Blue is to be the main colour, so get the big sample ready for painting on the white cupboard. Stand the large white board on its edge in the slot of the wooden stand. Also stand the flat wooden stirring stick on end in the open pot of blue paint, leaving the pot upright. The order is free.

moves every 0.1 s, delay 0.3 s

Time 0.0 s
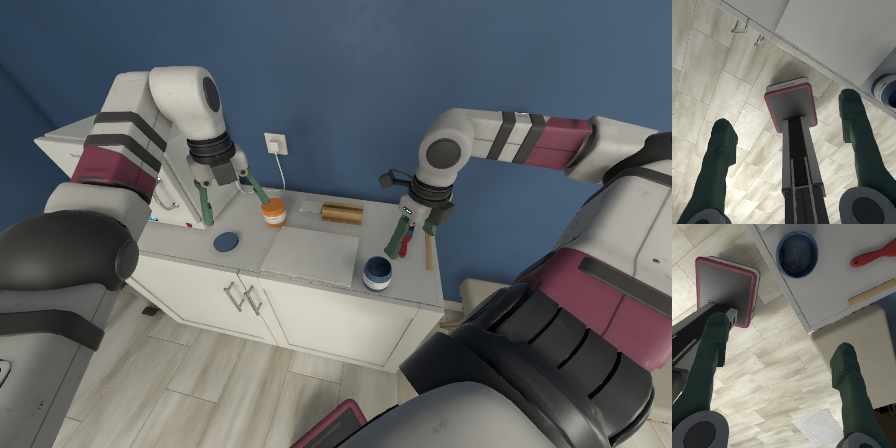C546 R541596327500600500584500555100e597540308 L450583338500600500584500555100e441545281

hold
R497501502498504503500
R494503506494510507500
R490506510490515510500
R485509514487520513497
R482510518485522514500
R480510519485523514495
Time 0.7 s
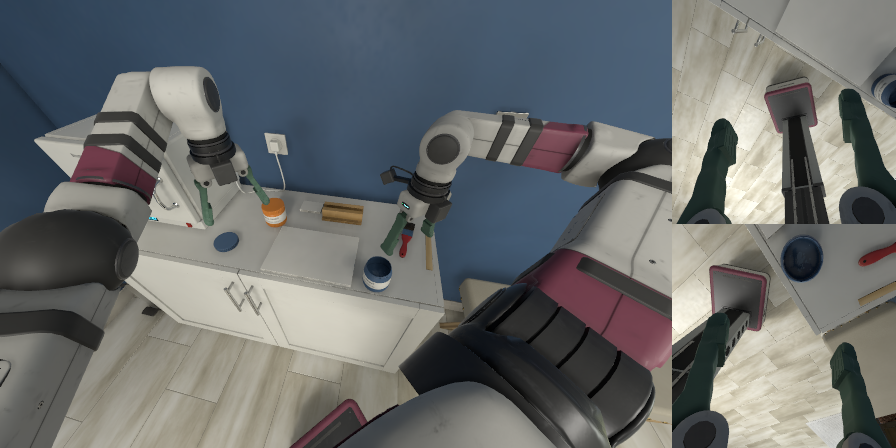C546 R540597329493600494589509546100e598542308 L451583338500600500584500555100e442545281

R478509519485523514500
R477508520485523514495
R476509522484523514500
R475509524484523514495
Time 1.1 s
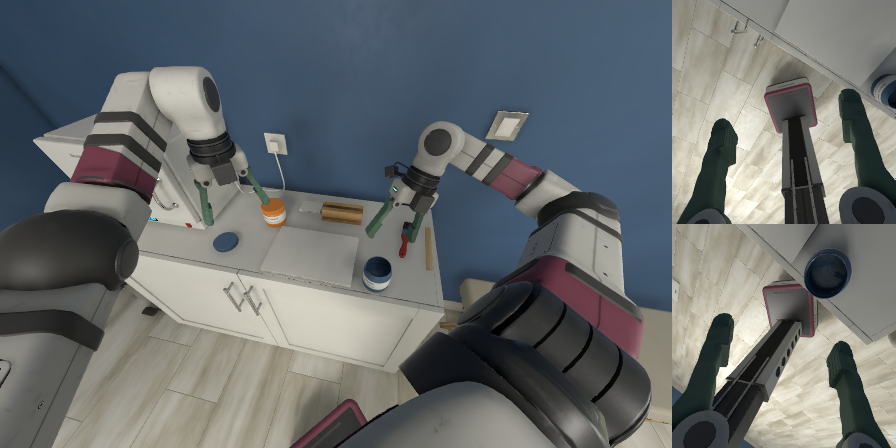C546 R531601336467592478593535509092e595564312 L450583338500600500584500555100e441545280

R474509526484523513500
R474509527484523513494
R473509527484523513500
R474509528484523513494
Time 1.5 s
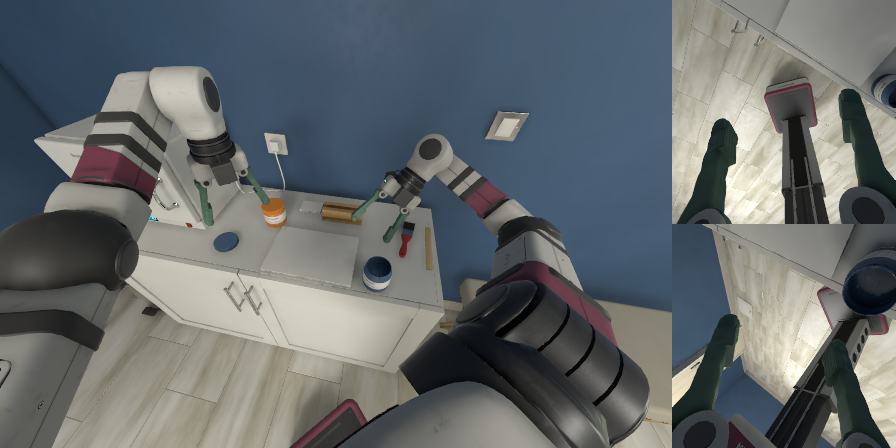C546 R521605347440575473579551467083e587580315 L450583338500600500584500555100e441545281

R474508529484523514500
R474509530483523513495
R474509531483523513500
R474509531483523513495
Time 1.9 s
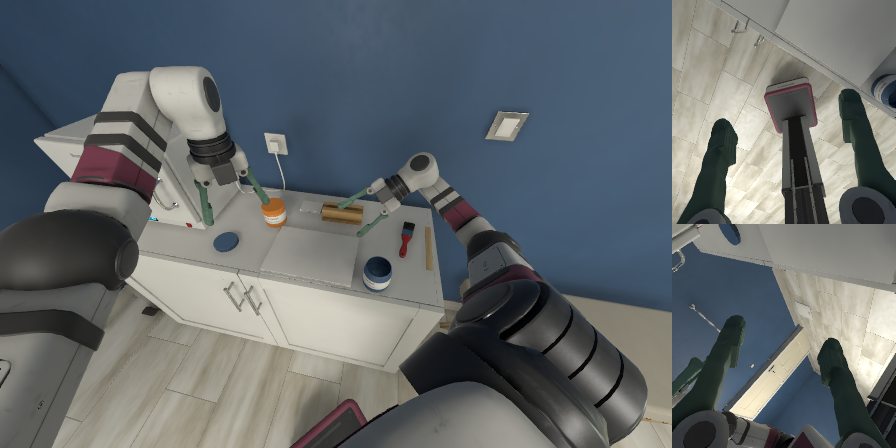C546 R509609359419554480551550430073e578591316 L451583338500600500584500555100e441545281

R474509531483523513500
R475510531483523513494
R476510531482523513500
R477510532482523513494
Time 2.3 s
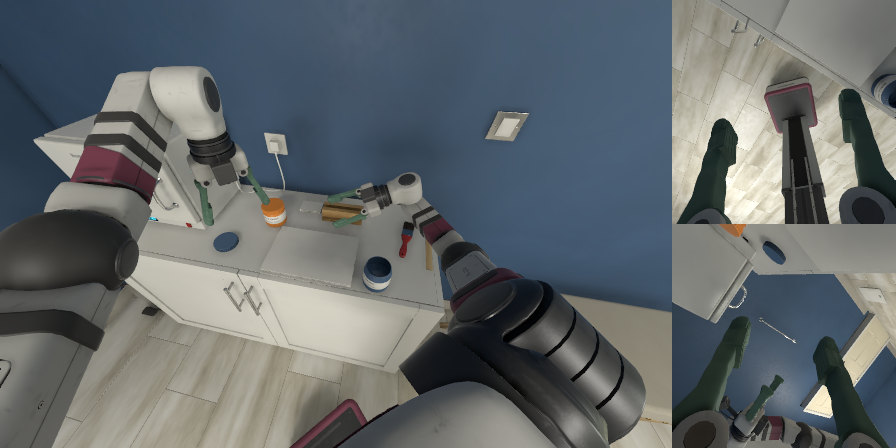C546 R497614372406533497515534407064e567599316 L450583338500600500584500555100e441545281

R478511531482523513500
R479512530482523512495
R480513529482523512500
R481512528482523512495
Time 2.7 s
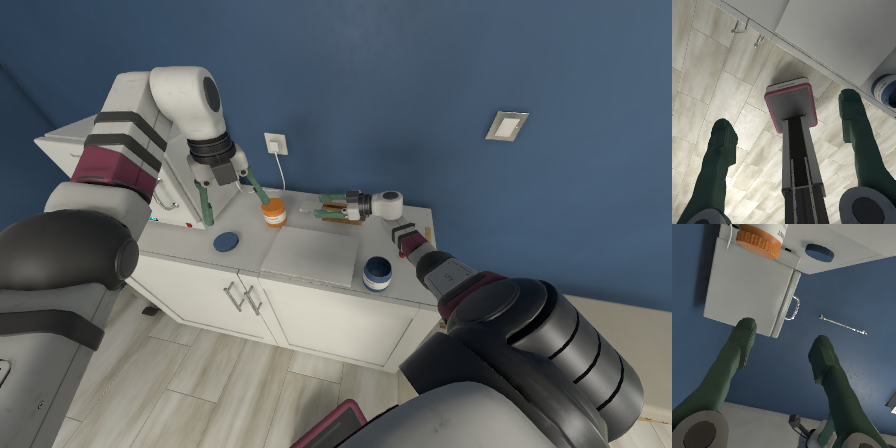C546 R486619385404516522479505402054e556605316 L450583338500600500584500555100e441545281

R483513525481522512500
R485514523481522512495
R487516520480522512500
R489517517480522512500
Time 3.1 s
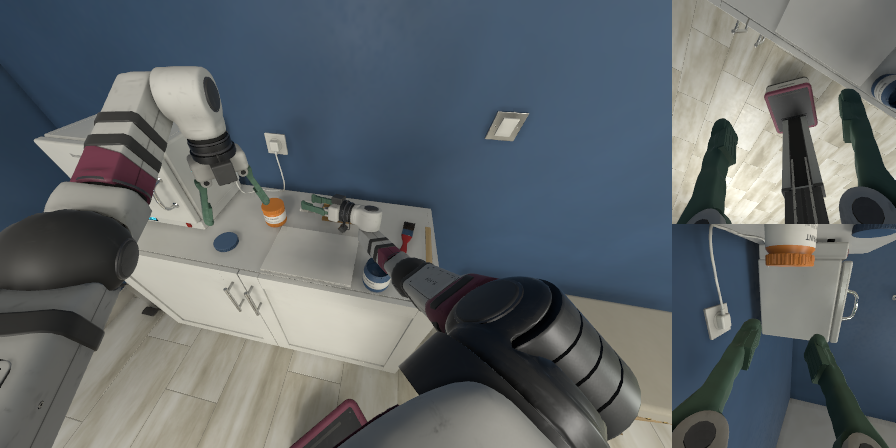C546 R477625397413509549451472418044e543609314 L450583338500600500584500555100e441545281

R492518514479522511500
R495518511478520511500
R497518508477518511500
R499518506475517511500
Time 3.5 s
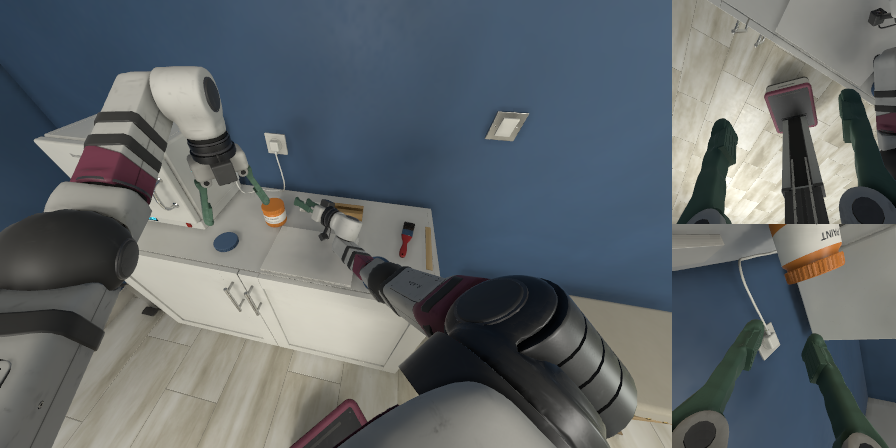C546 R471632405430513570438440449040e529610311 L451583338500600500584500555100e441545281

R504513505479515509500
R503508502484509506500
R501507500487505504500e498499500
R502506499488504504500
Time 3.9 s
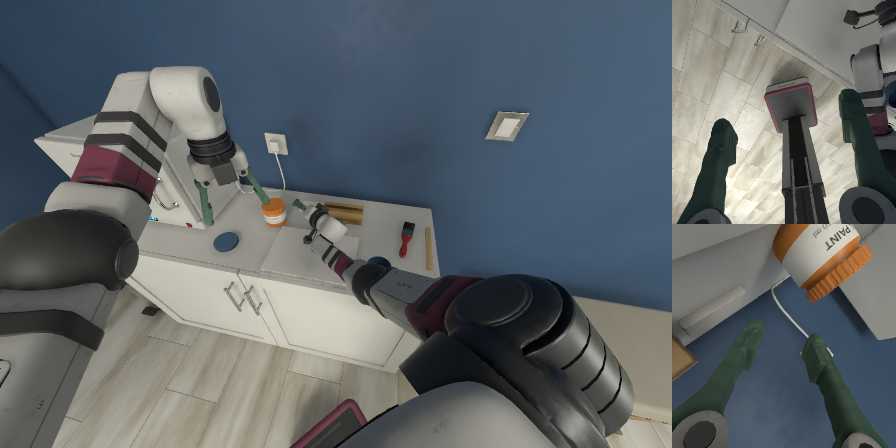C546 R469640408446529579443418491040e521609310 L451583338500600500584500555100e442545281

R500508498488503504500
R505506501483506507500
R508510499477507509500
R507507497479505508500
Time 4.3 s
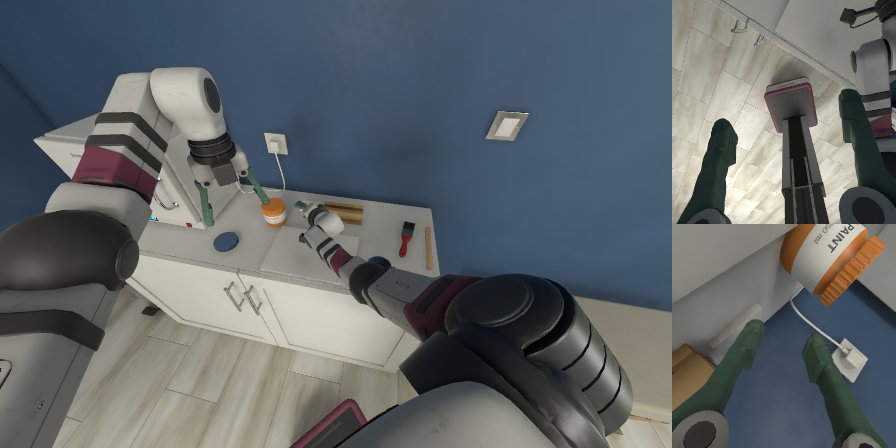C546 R470643408450541576449415512040e519608310 L451583338500600500584500555100e441545281

R505504497484504506500
R503503498490502504500
hold
hold
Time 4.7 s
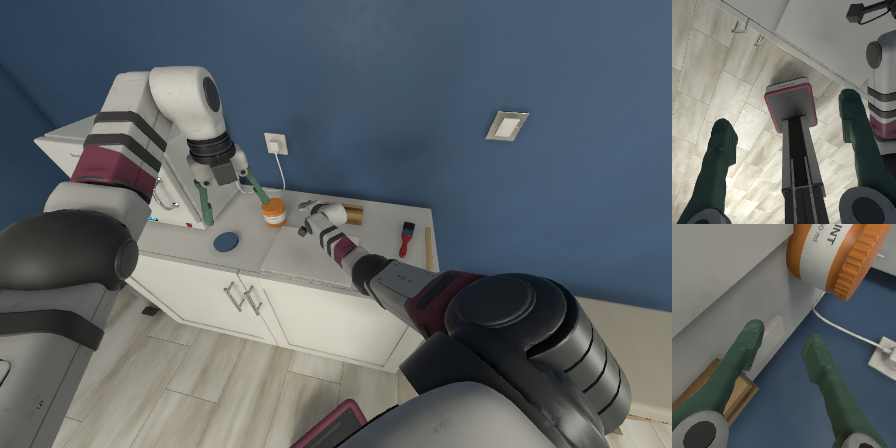C546 R473647407450556566461417541040e521605313 L450583338500600500584500555100e441545281

R500510501
R499519500
R494517491500498499500
R489511482500496499500
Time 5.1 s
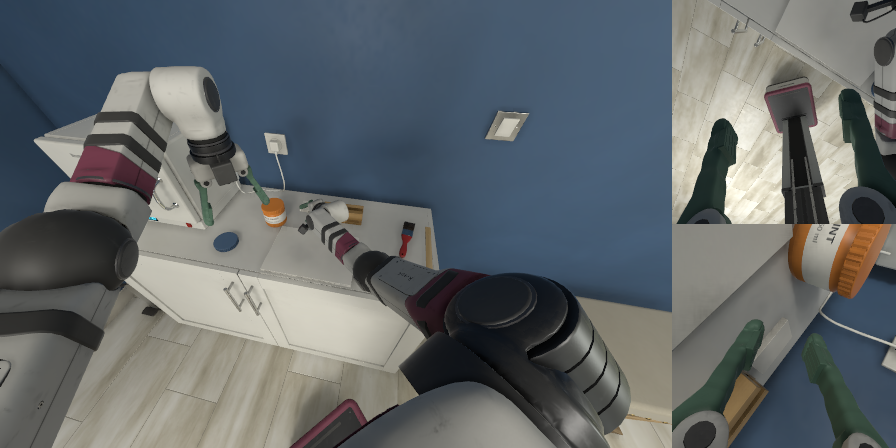C546 R473648407450559563464419546040e521604315 L450583338500600500584500555100e441545281

R487505476500495500500
R486502473500494500500
R485502473500493500500
R484501474500492500500
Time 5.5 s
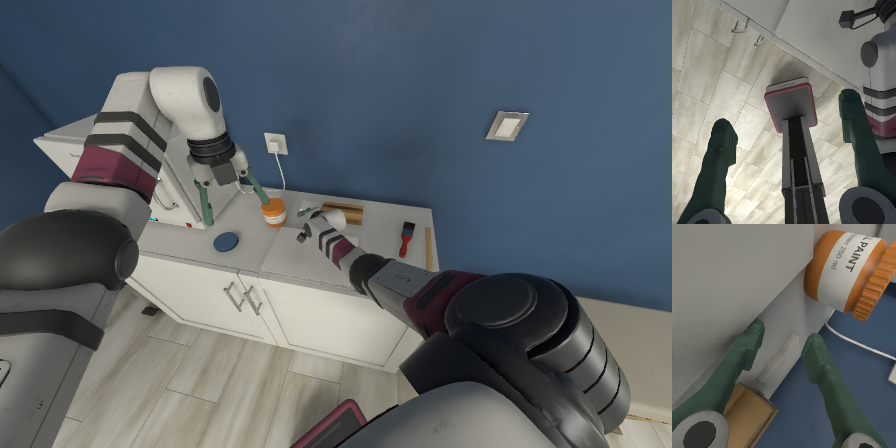C546 R470654402448559561462419545040e519605313 L450583338500600500584500555100e441545280

R484501474500491500500
R484501474500491500500
R483502474500490501500
R484501475500490500500
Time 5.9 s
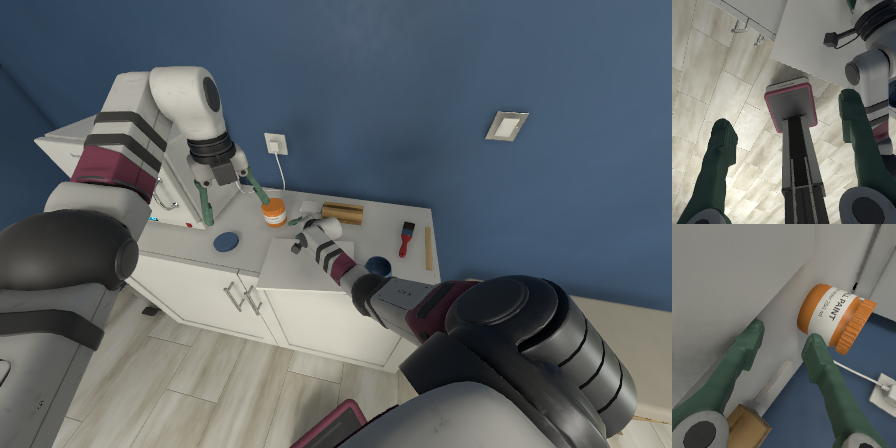C546 R463654391441559556457419540040e521612306 L450583338500600500584500555100e441545281

R488494481499493500500
R492484487
R496477488497499502500
R500477485494501504500
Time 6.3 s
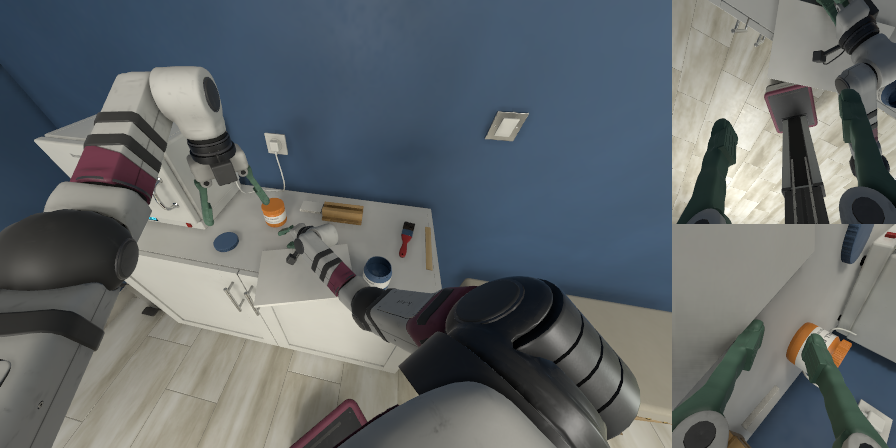C546 R456654380434559547452419534040e520616300 L450583338500600500584500555100e441545281

R506482475486506510500
R512489465478509515500
R515493460475510517500
R516495459474510517503
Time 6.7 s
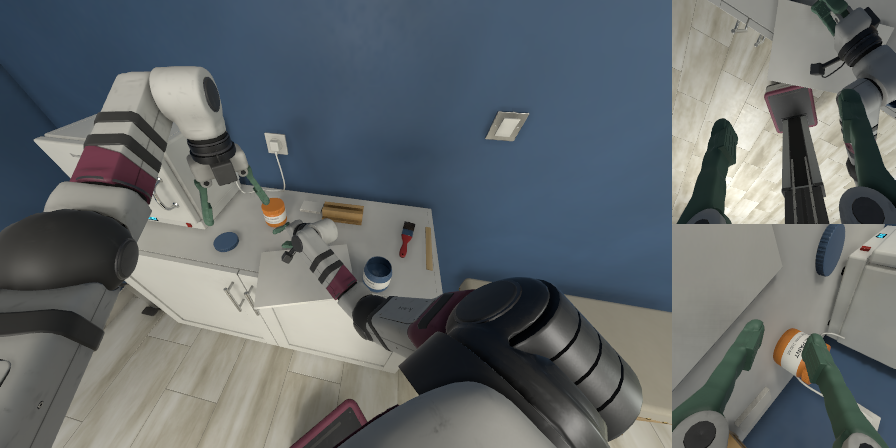C546 R456645373432559543456420540040e521618296 L451583338500600500584500555100e442545281

R516495459474510518500
R516496459474510518504
R516497459473510517500
R517497459473510517505
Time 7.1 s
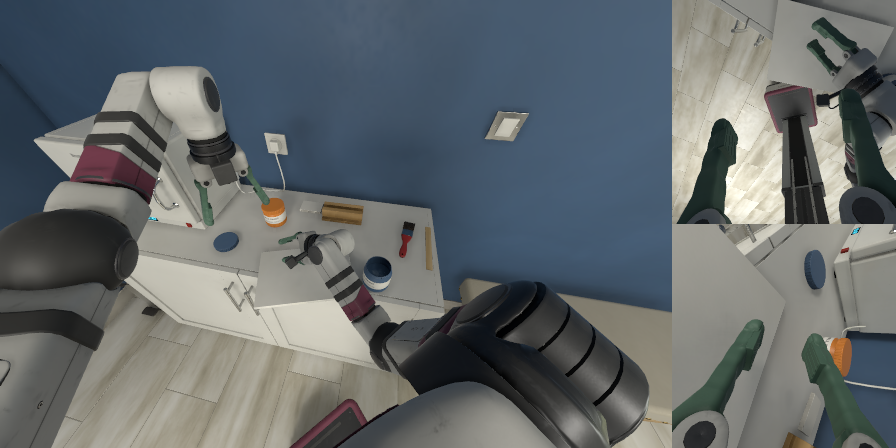C546 R462642356423555533484433573040e529624285 L451583338500600500584500555100e441545281

R517498460474510517500
R516500461474510517500
R515502463473509518500
R515504466473509518500
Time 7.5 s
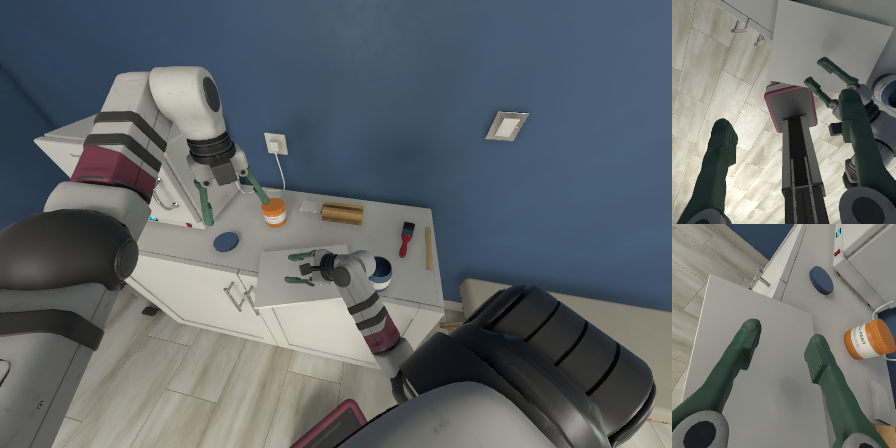C546 R470640338415546527511466593046e538628269 L450583338500600500584500555100e441545281

R514508470474510518500
R512511474474510518503
R510513477474509517500
R508516480474509517504
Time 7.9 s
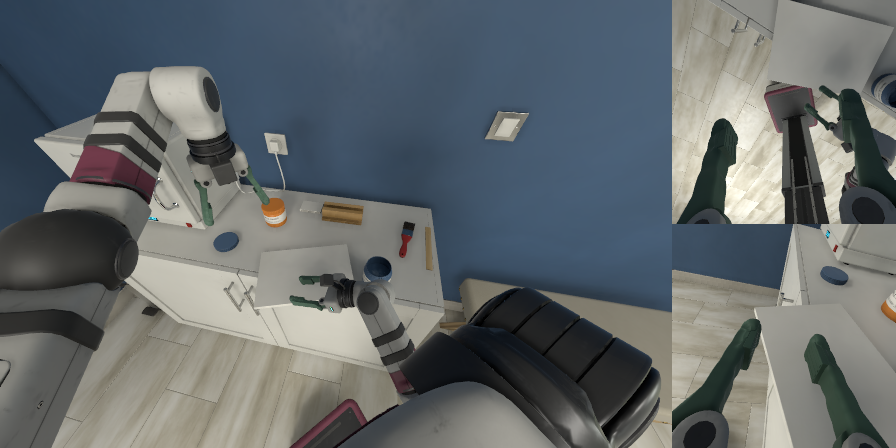C546 R476642322409532525529510595046e547628252 L450583338500600500584500555100e441545281

R506517484475510517500
R505517489475511517500
R503517494475511517500
R501518499475511517500
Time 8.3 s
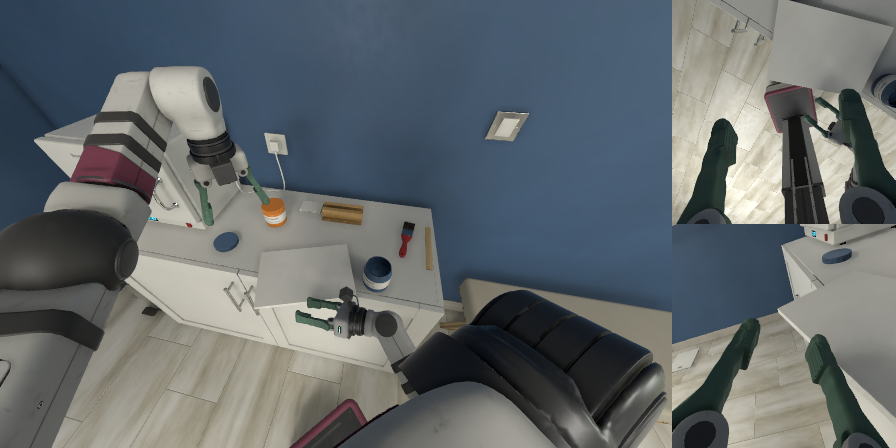C546 R480648313406518529534554577049e553625240 L450583338500600500584500555100e441545281

R500517505475511517500
R499515510476511517500
R498511516476511517500
R498508521477511517500
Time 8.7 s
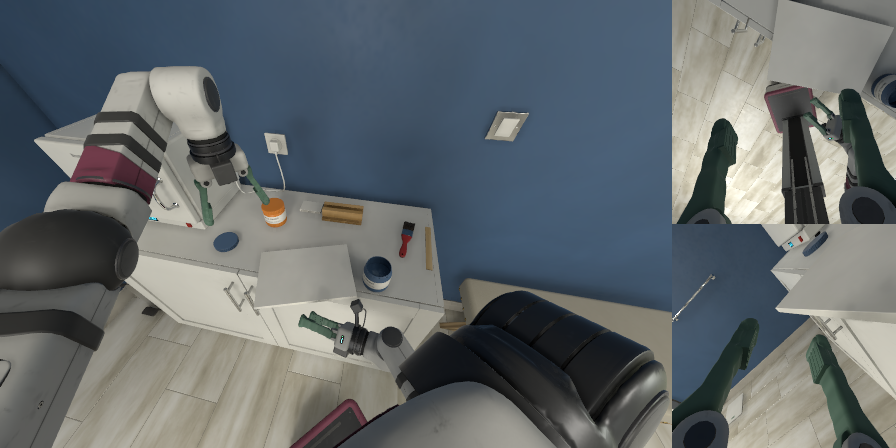C546 R482656311409507541526586544050e555623237 L450583338500600500584500555100e441545281

R498504520482510514500
R498501516488507509500
R499500509494503505500
hold
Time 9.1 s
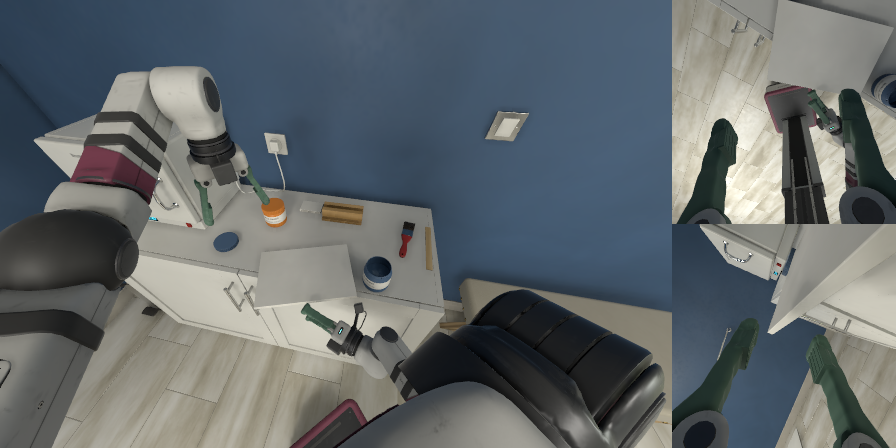C546 R481660319417501555506600508050e555625243 L450583338500600500584500555100e441545281

R500500499
hold
hold
R500500500
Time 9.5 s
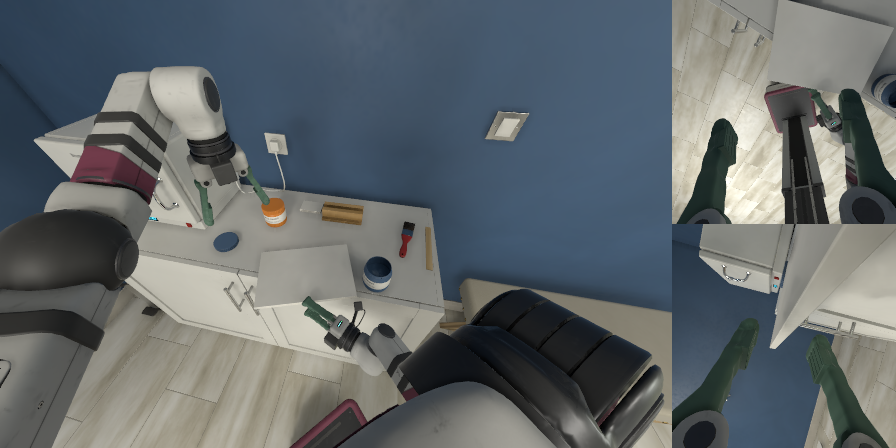C546 R480660322419500559499600500050e554626246 L451583338500600500584500555100e441545281

R498500504500500500496
R496500511500501500500
R494500516500501500492
R493500518500501499500
R493500517500501499488
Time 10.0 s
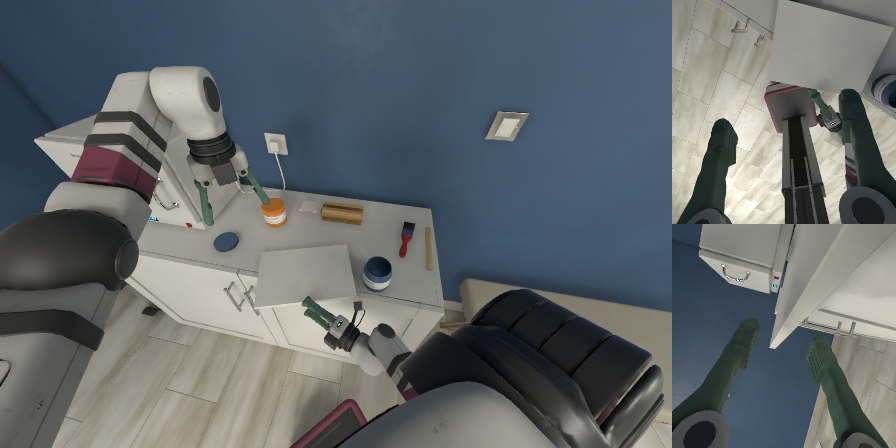C546 R480660322419500559500600500050e554626247 L451583338500600500584500555100e441545281

R494500515500501500500
R496500510
hold
hold
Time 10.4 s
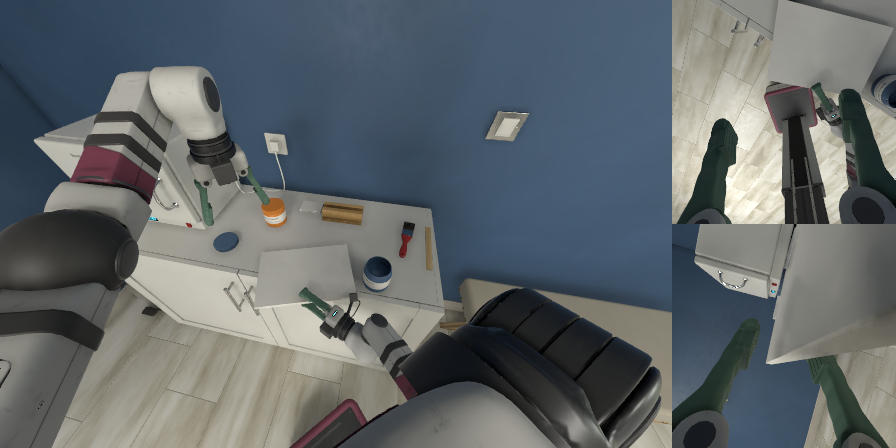C546 R477660330420500560500600500045e552628253 L450583338500600500584500555100e441545281

hold
R500500500500500500462
hold
hold
hold
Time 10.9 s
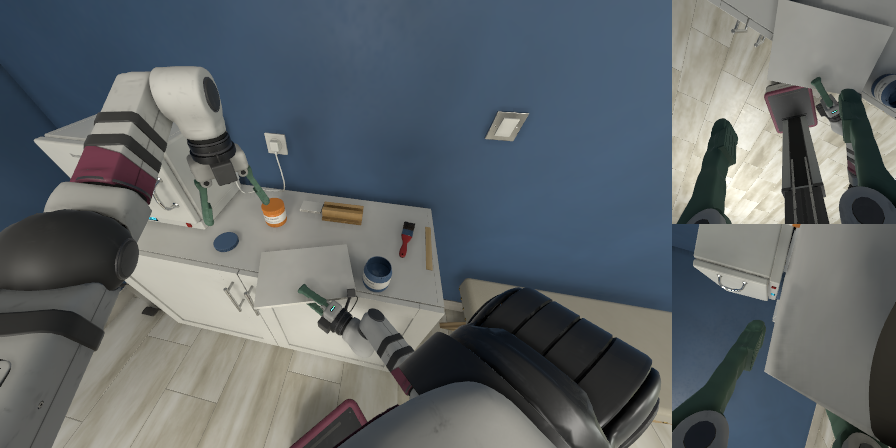C546 R476660332420500560500600500038e551628256 L450583338500600500584500555100e441545281

hold
hold
hold
hold
hold
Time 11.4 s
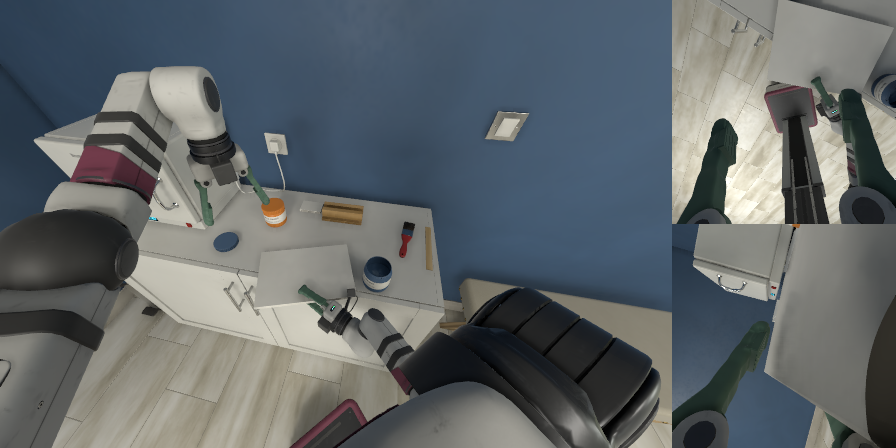C546 R476660332420500560500600500026e551628256 L450583338500600500584500555100e441545281

hold
hold
hold
hold
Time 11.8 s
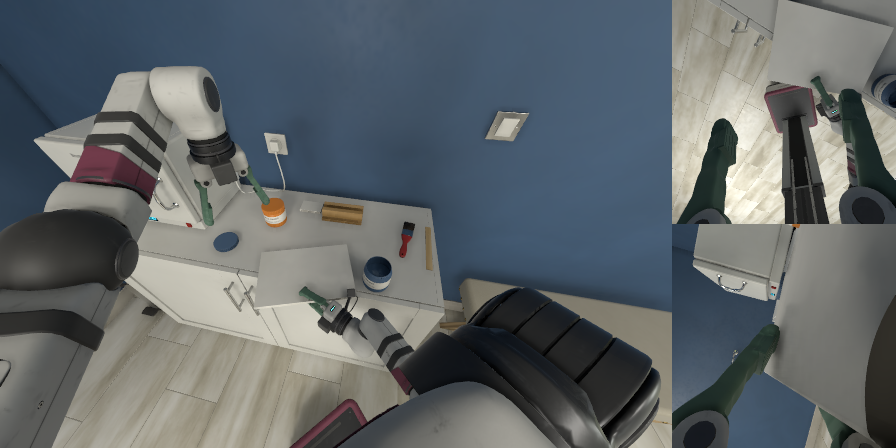C546 R476660332420500560500600500011e551628256 L451583338500600500584500555100e441545281

hold
R499497499499500500500
R499494500498500500500
R498491500497499500500
R499487501496500500500
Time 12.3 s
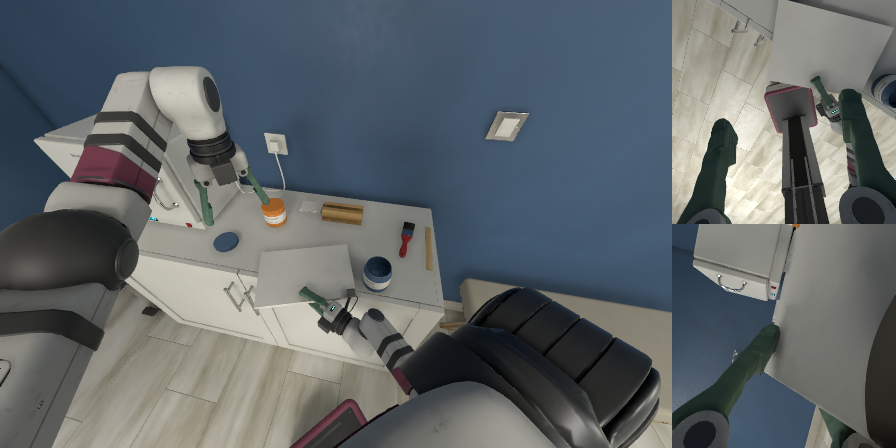C546 R476660332420500560500600500011e551628256 L450583338500600500584500555100e441545281

R500484501496500500500
R500483502497501500500
R499482504496501499500
R499481507495500499500
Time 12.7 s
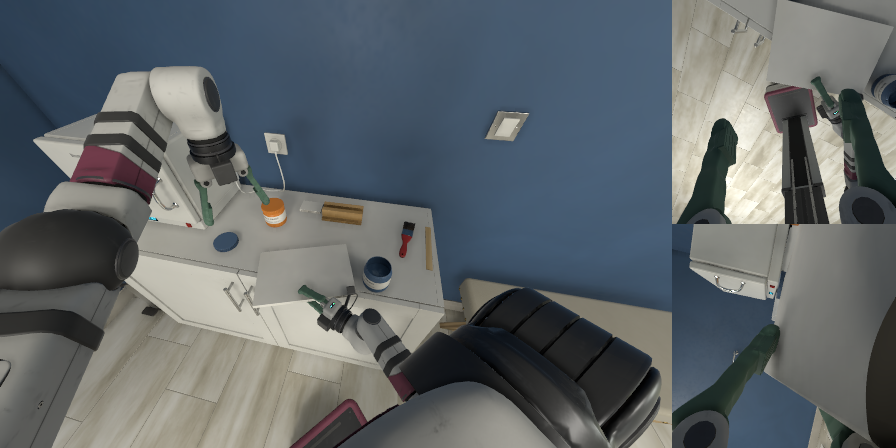C546 R476658332420504560501600494011e549628251 L450583338500600500584500555100e441545280

R499481510495500499500
R498480513495500500500
R500478516494501500500
R504476518493501500500
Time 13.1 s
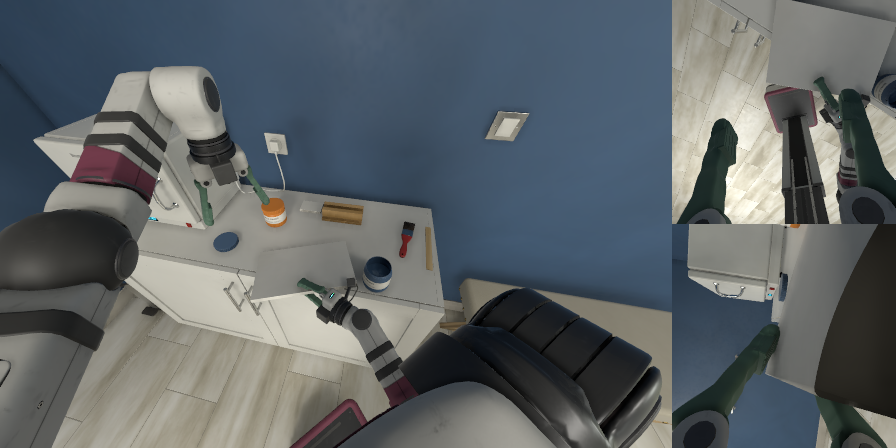C546 R476651334420511559502599485011e543627246 L450583338500600500584500555100e441545281

R506476519493501500500
R508477520492502501500
R510477522491503501500
R511478523490503501500
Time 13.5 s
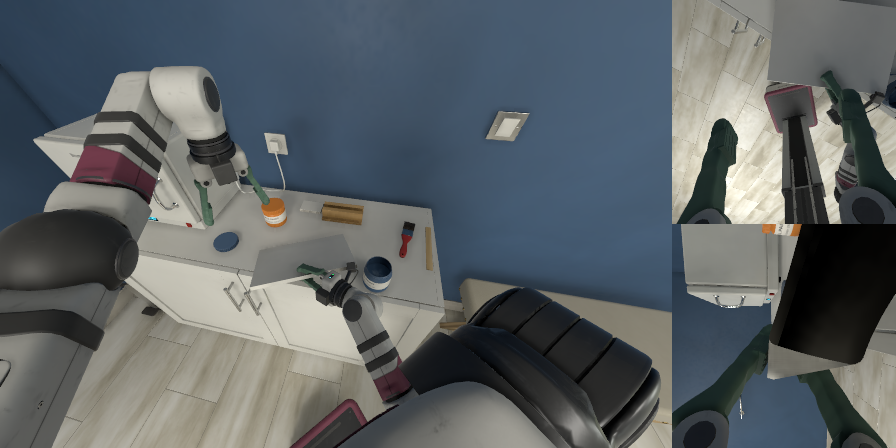C546 R476642341421519558503596473011e540628250 L451583338500600500584500555100e442545280

R511478525490504501500
R512478526489504501500
R513477526488505501500
R514476528487506500500
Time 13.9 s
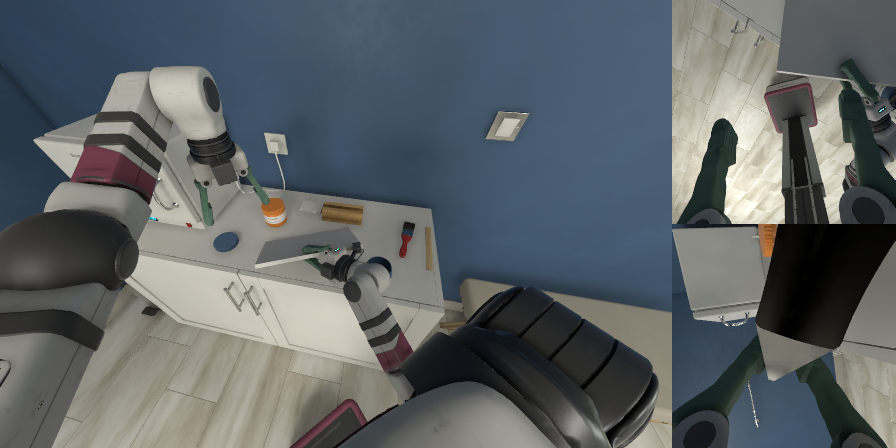C546 R480633351422528557502590457011e544629263 L451583338500600500584500555100e441545280

R515475530486506500500
R516474532485507500500
R516474533485507499500
R515475534485507499500
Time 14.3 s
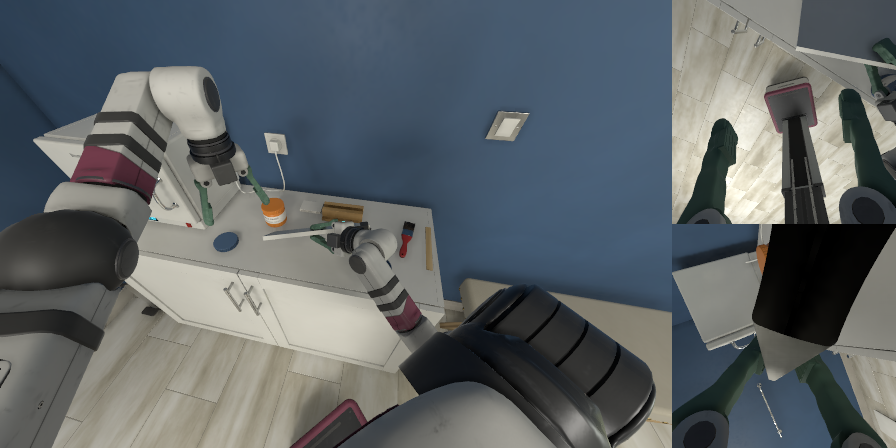C546 R486623363427540555498579439011e552626282 L451583338500600500584500555100e441545280

R516475536485507499500
R517475538485507499500
R518476540485508499500
R519477540486508499500
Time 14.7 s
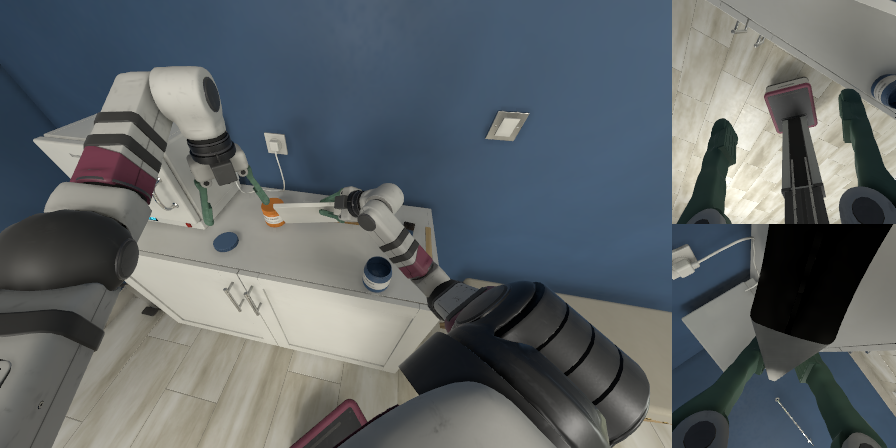C546 R493613378432555549491561421011e561612306 L450583338500600500584500555100e441545280

R519480537487506500500
R518484533488505500500
R516489528490505500500
R514493523492505500500
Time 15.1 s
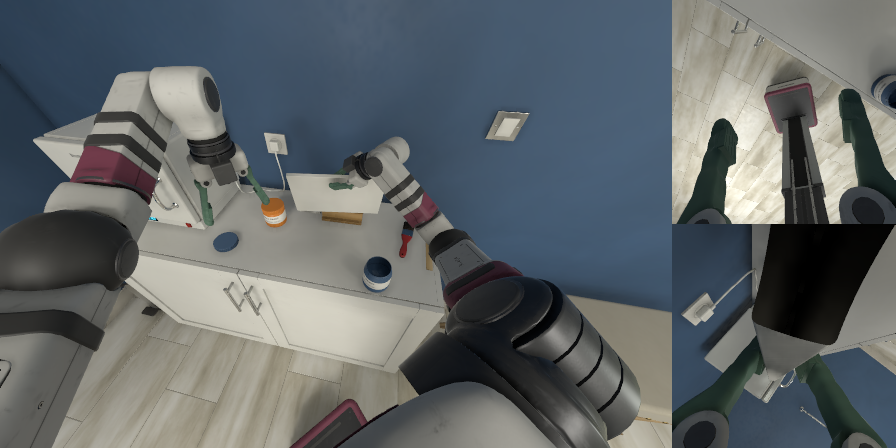C546 R501603396438567540483539409011e561593323 L450583338500600500584500555100e441545280

R512500516494504501500
R509507511495502500500
R505513506
R500514501500501499500
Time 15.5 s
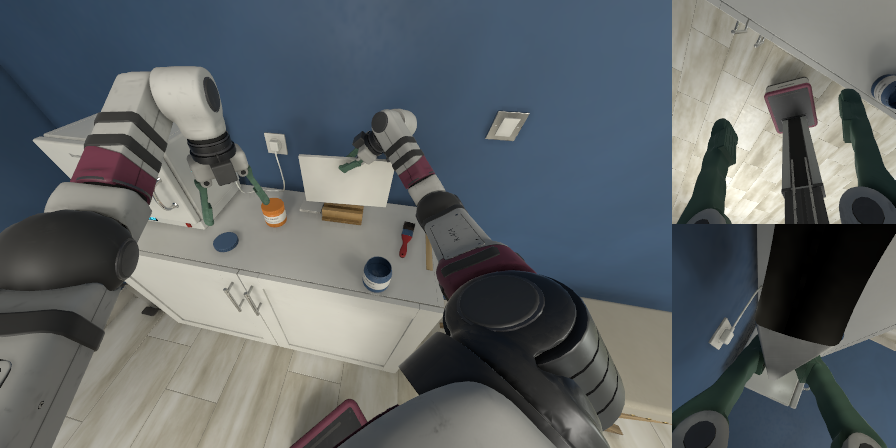C546 R508599409439573532476522405011e552578333 L450583338500600500584500555100e441545280

R499509499
hold
hold
R500498498
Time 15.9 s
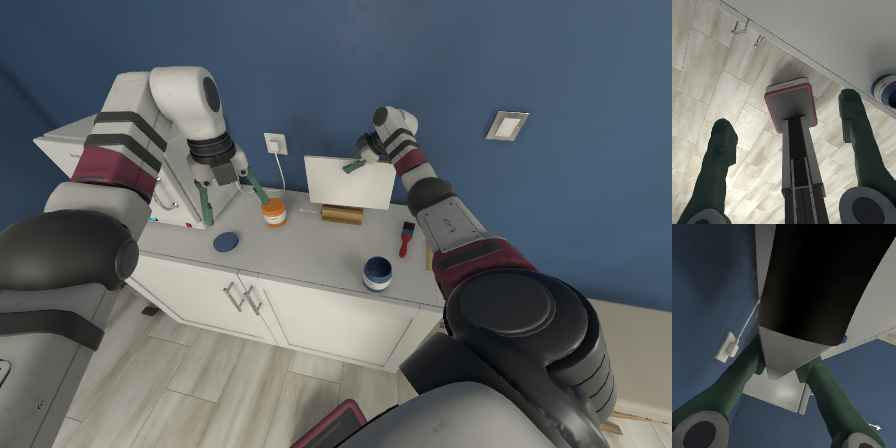C546 R510604413440574530474517405011e548574335 L450583338500600500584500555100e441545280

hold
hold
R500497498
hold
hold
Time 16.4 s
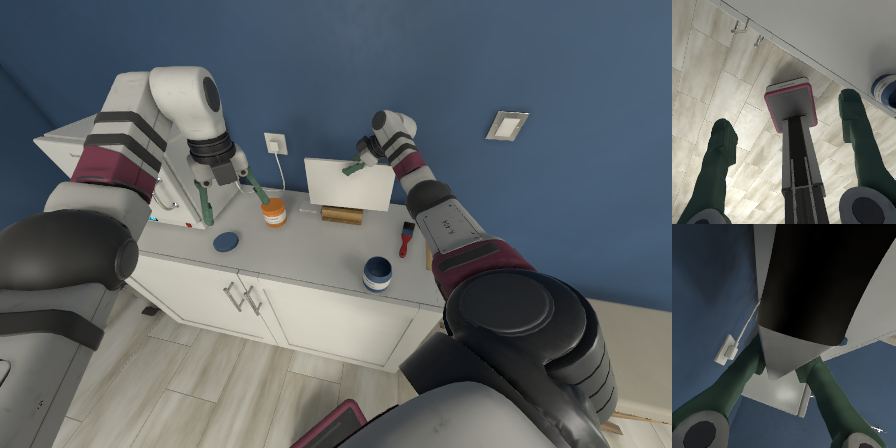C546 R510605413440574530473517405011e548574335 L450583338500600500584500555100e441545280

hold
R501500502500500501500
R502504505500501502500
R501505504
R500506501
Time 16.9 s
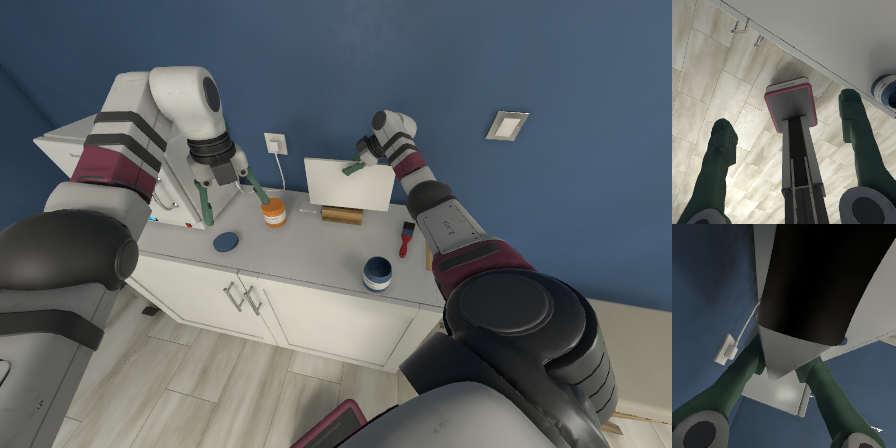C546 R510605413440574530474517405011e548575334 L450583338500600500584500555100e441545280

R500506500
R501507498
R501509498
R500512499
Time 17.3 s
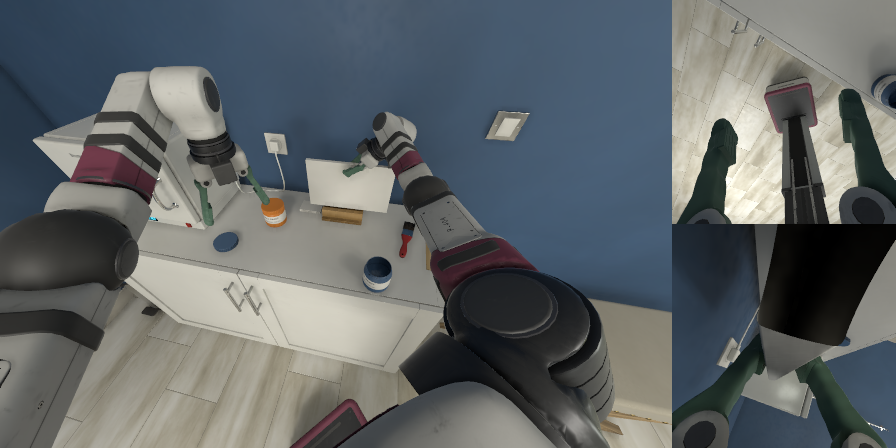C546 R511608415439573531472517405011e545572335 L450583338500600500584500555100e441545280

R500512499
R500510499
R500508499
R500504499
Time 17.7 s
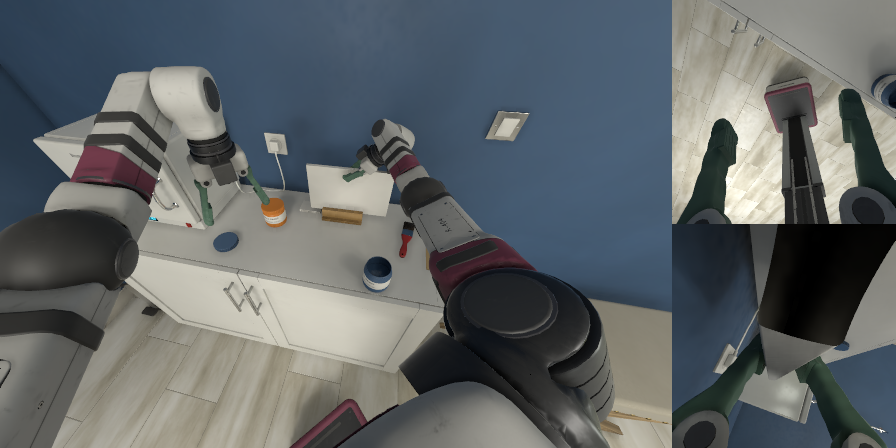C546 R511613415439573531472517405011e544573335 L450583338500600500584500555100e441545280

hold
R501500499
hold
hold
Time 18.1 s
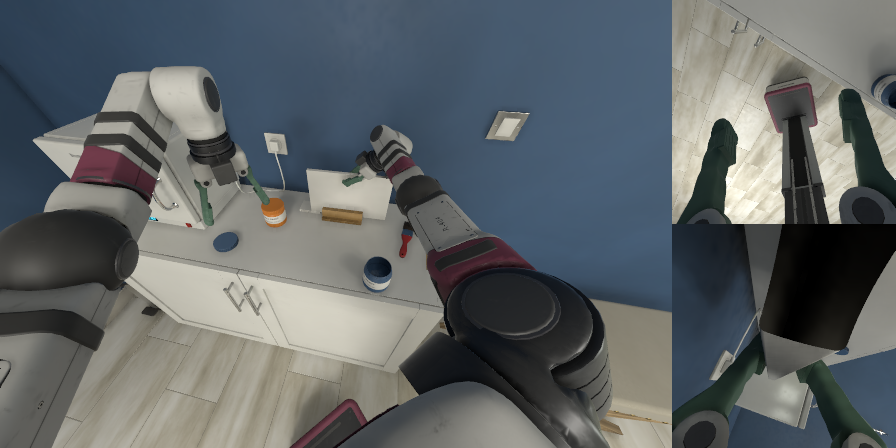C546 R511617415439573531472517405011e542572336 L450583338500600500584500555100e441545280

R501499500
hold
hold
hold
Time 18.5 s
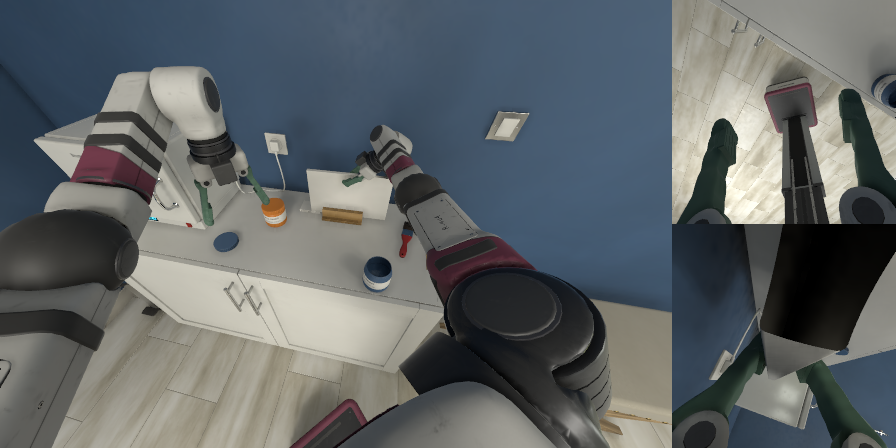C546 R511617415439573531472517405011e541571336 L451583338500600500584500555100e441545281

R500500499500500500529
L500499499
hold
hold
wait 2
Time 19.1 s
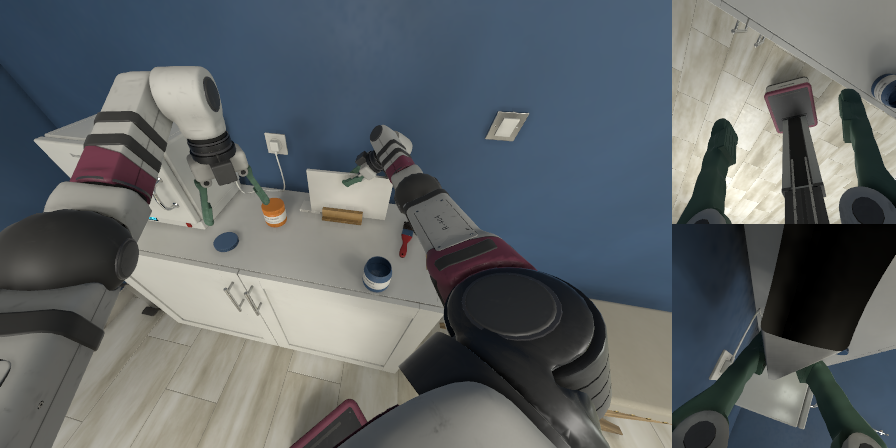C546 R511617415439573531472517405011e541571336 L450583338500600500584500555100e441545281

hold
R500499500
hold
R501496500
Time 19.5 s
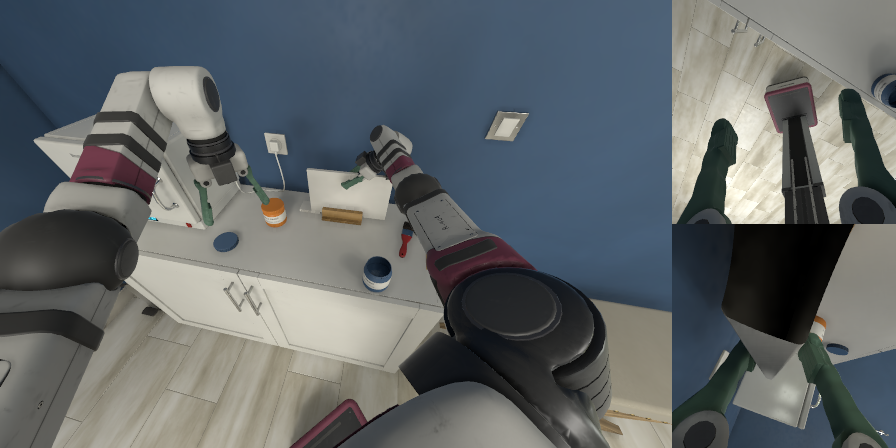C546 R511618415439573531472517405037e541571336 L450583338500600500584500555100e441545281

R503492499
R506484497
R509478495
R510474496
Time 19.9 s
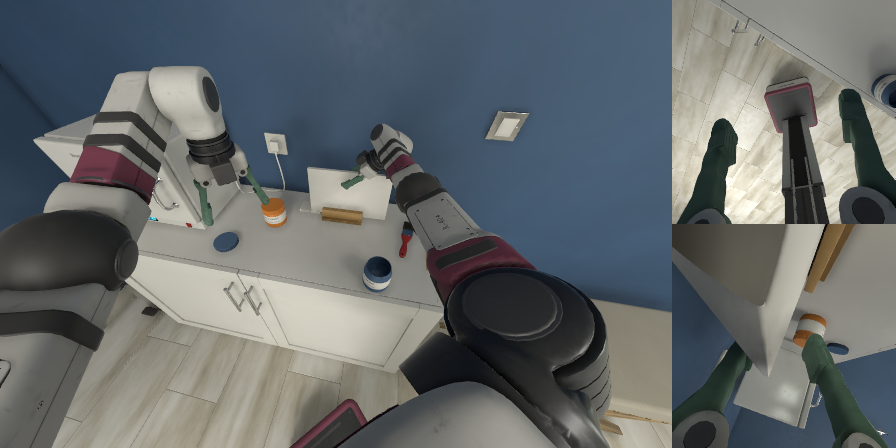C546 R511616415439573531473517405040e542571336 L450583338500600500584500555100e441545281

R511473496499499500497
R521475496501495495500
R535478496504490489491
R545485496506486485500
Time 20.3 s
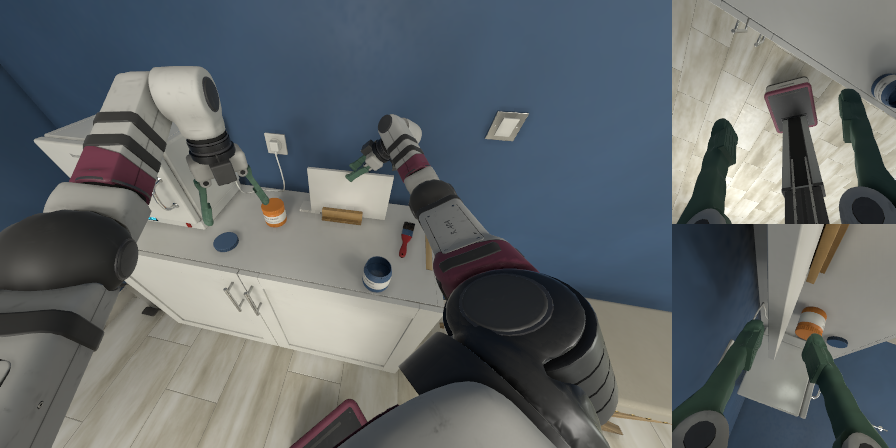C546 R515607414439573531472517405040e549574335 L450583338500600500584500555100e441545281

R550493496507485483487
R551499497508484481500
R551504497509484480491
R550511498509483479500
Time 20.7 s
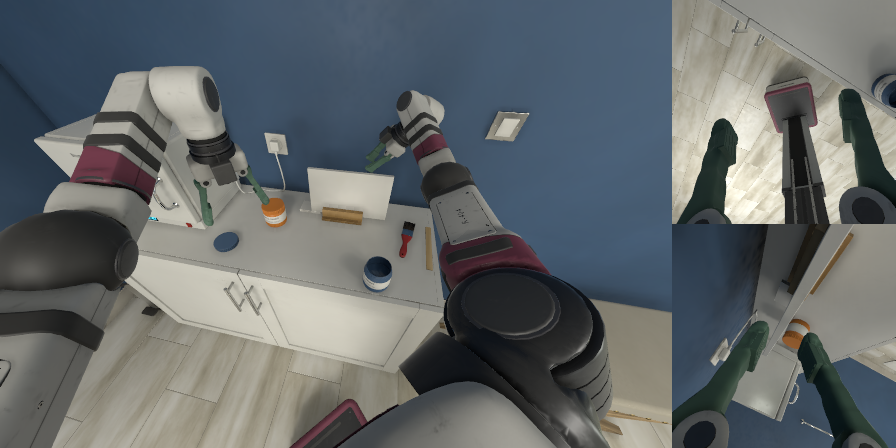C546 R531598412448581527492526404030e553565336 L450583338500600500584500555100e441545281

R548518500509483478492
R543526502509483478500 L500500500
R539534503510483478494
R535539503510483479500
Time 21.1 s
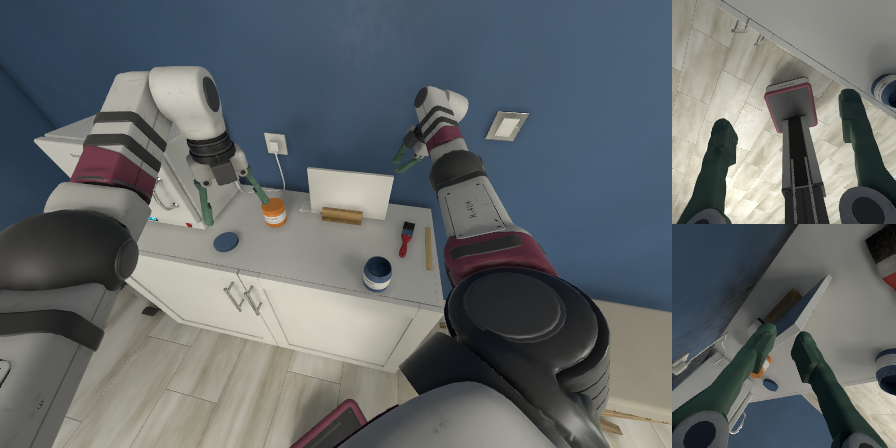C546 R554602411467590528525537410016e556560336 L450583338500600500584500555100e441545281

R532541502509483479492
R529542501509484480500
R527542500509484480500
R526542497510483480500
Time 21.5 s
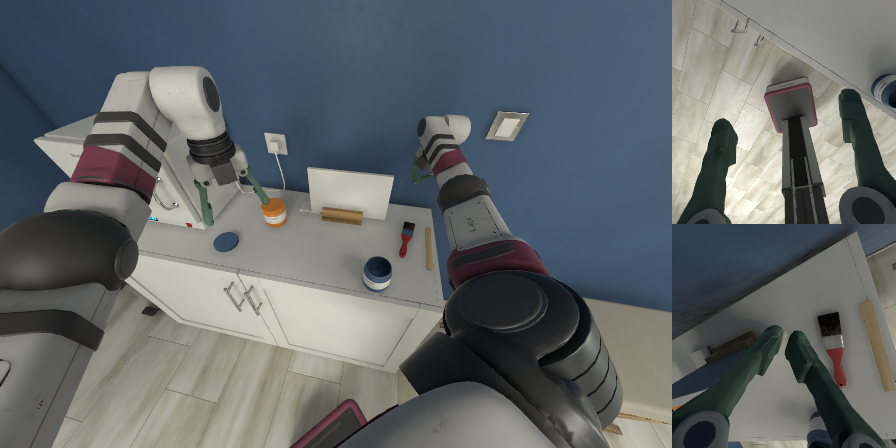C546 R571617412489593535559534427004e562570333 L450583338500600500584500555100e441545281

R525542496511483481500
R525542493511484481500
R524540491510484481500
R519532491509486484500
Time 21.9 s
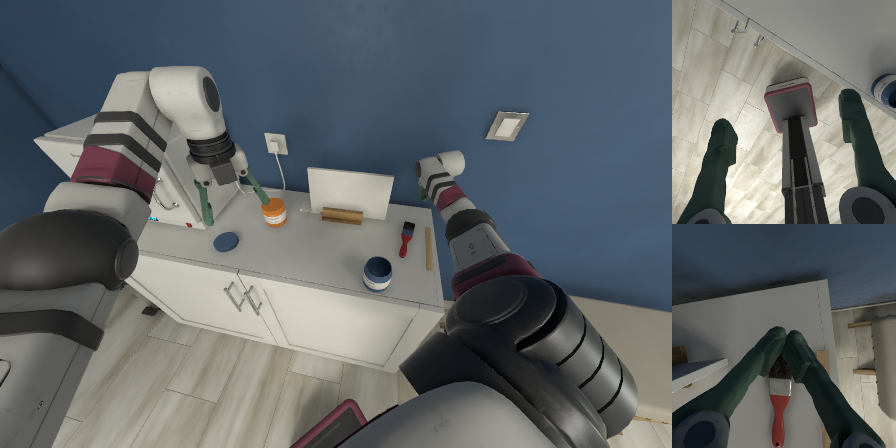C546 R583636411507588547584521450000e568585326 L451583338500600500584500555100e441545281

R513523493507490489500
R506512496504495494500
hold
hold
